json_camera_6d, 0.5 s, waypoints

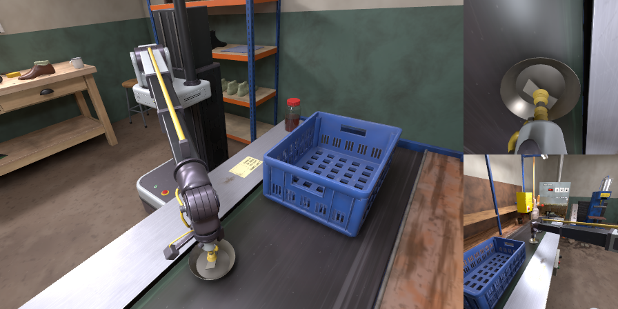R -51 266 624, 7 84 54, -77 -30 57, 0. Camera 562, -7 -84 -54
{"arm": {"position": [-0.051, 0.266, 0.624], "rotation": [-0.639, 0.455, -0.620, -0.766, -0.300, 0.569], "gripper": 0.000}}

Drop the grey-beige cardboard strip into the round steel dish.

{"arm": {"position": [-0.049, 0.279, 0.632], "rotation": [-0.639, 0.455, -0.620, -0.766, -0.299, 0.569], "gripper": 0.040}}
